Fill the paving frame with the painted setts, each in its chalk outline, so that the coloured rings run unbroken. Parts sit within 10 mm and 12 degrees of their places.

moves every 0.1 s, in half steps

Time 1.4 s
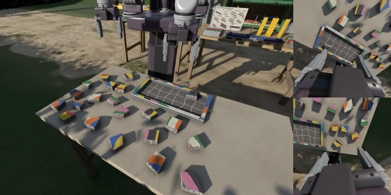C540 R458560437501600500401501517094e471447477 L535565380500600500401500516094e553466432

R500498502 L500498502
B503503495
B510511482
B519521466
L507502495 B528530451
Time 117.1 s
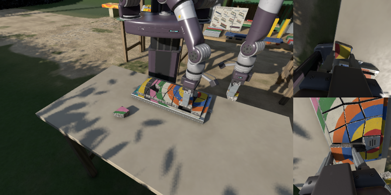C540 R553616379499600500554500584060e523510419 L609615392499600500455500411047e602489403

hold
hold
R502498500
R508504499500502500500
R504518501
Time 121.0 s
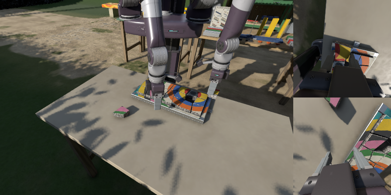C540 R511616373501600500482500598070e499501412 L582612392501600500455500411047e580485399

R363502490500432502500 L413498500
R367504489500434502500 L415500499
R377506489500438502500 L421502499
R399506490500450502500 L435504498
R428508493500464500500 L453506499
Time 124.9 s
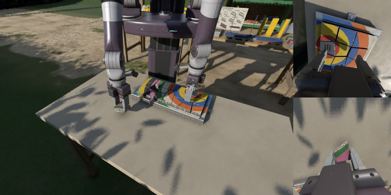C540 R475617372500600499419500558049e475502409 L559617390500600500455500411094e560491400

R558462558500448500500 L554482469
R575474573502430500500 L570486456
R582486580502424500500 L575486451
R582494582502424500500 L574486454
R583500586502420500500 L576484453
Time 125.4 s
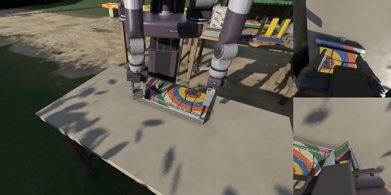C540 R495612391499600499400499497049e489490416 L578613378499600501455500411094e575487392

R588502591502416498500 L581480451
R585502590502418498500 L579476449
R578504583502424500500 L573476450
R563506565502438500500 L558482458
R544506548502456500500 L538488474
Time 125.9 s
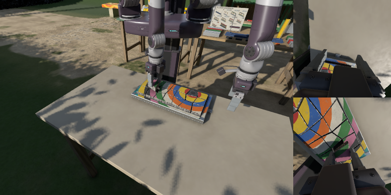C540 R515614412499600500424500435049e507488424 L597608365499600500455500411094e588487393

R523504529500476498500 L520492485
R508502513500492498500
hold
hold
R496502501500498500500
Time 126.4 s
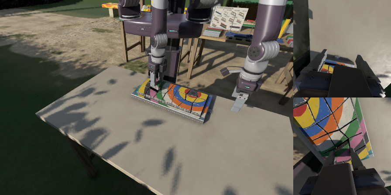C540 R517615414500600500429500430049e510489426 L599607364500600500455500411094e590487393

R492506499
R492516499
R496526501 L498498502
R500528500
R500524502
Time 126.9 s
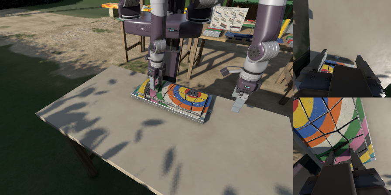C540 R517621413500600500429500430049e510494424 L599607364500600500455500411094e590487393

R498512502
R498502502
hold
hold
R498498502500500500540
R498498502500500500540
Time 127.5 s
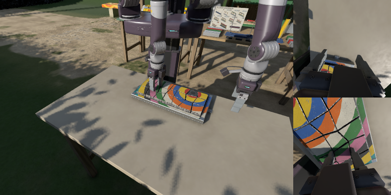C540 R517622414500600500429500430070e510496423 L599607364500600500455500411094e590487393

R498498502500500500524
hold
hold
hold
R498490502
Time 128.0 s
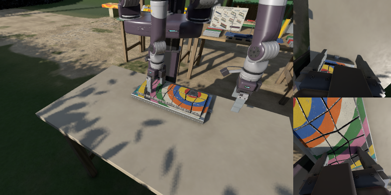C540 R516622414500600500429500430094e510496423 L599607364500600500455500411094e590487393

R498474502
R488468504
R467472509
R439476514
R412476520e428476507 Le500502498
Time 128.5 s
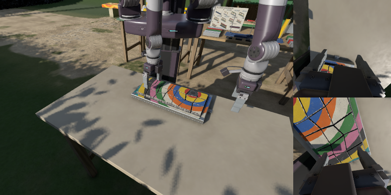C540 R510615415500600500429500430094e505489424 L599607364500600500455500411094e590487393

R393476525e408476521 Le500502498
R381474529e397476529 Le500502498
R383470527
R392466523
R412470518
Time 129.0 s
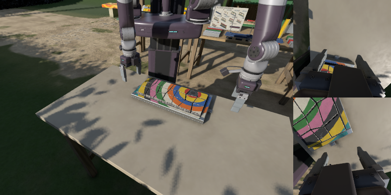C540 R480608421501600500429501429094e478481428 L599607364500600500455500411094e590487393

R435476512
R461484506
R482492503
hold
hold
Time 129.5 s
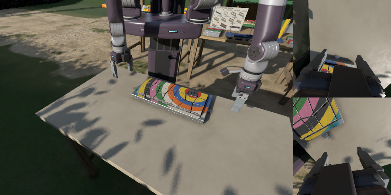C540 R470605423500600500429500430094e471479432 L599607364500600500455500411094e590487393

hold
hold
hold
hold
hold
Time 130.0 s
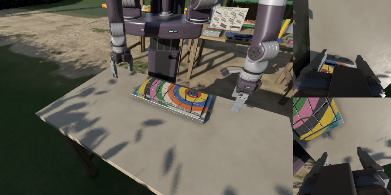C540 R470605423500600500429500430094e471479432 L599607364500600500455500411094e590487393

hold
hold
hold
hold
hold
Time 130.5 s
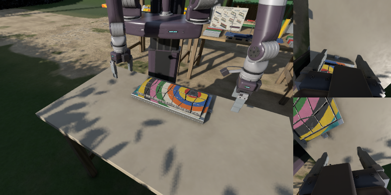C540 R470605423500600500429500430094e471479432 L599607364500600500455500411094e590487393

done
